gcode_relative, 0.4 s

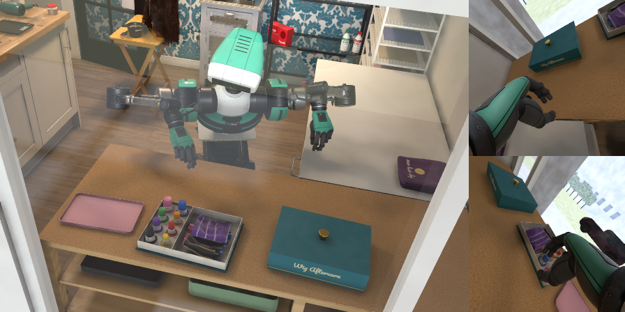R 559 -223 970, 18 7 -98, 93 32 19, 37, tips 15 21 125, 24 73 125, 7 73 125, -10 40 66, -21 39 60. L 493 278 990, -1 -1 -100, -100 -7 1, 24, tips 15 -27 124, 24 -66 125, 6 -66 125, -10 -40 66, -22 -39 59. Base. Camera 1904 -304 1993, -79 15 -59, 13 99 7

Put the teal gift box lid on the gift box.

T1 G91 G1 X-41.3 Y-8.7 Z8.1 A-0.1 B-1.4 C7.0 S36.9
T2 G91 G1 X0.0 Y0.0 Z0.0 A0.0 B0.0 C0.0 S24.4
